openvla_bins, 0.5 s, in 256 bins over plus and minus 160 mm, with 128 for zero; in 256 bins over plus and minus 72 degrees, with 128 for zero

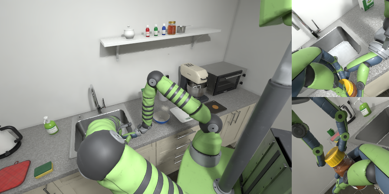R -156 364 877, -26 79 -55, -95 -11 29, 11, tips 13 32 148, 23 61 141, 6 55 143. L -168 282 866, 8 88 47, 32 42 -85, 32, tips 14 -20 147, 23 -67 144, 5 -67 144. Camera 851, -5 -84 -54

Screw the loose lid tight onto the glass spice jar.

128 128 128 128 128 128 0 128 128 128 128 128 128 128 128 128 125 128 128 132 194 170 38 128 128 128 128 128 128 128 128 128
